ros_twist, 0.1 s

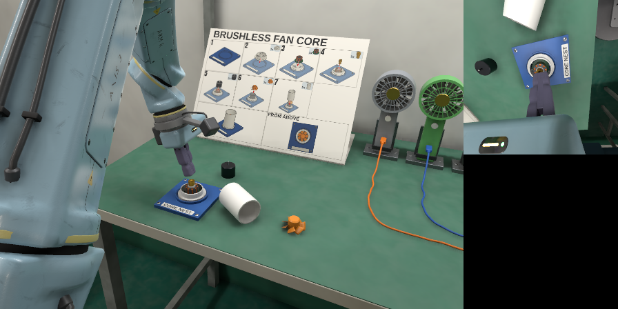R 542 155 70, 0 -29 -96, -100 0 0, 0. Camera 23 -191 421, 80 39 -46, 44 -90 0

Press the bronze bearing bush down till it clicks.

twist: {linear: {x: 0.009, y: -0.004, z: -0.002}, angular: {x: 0.66, y: -0.01, z: -0.03}}
gripper: {position: 0.000}
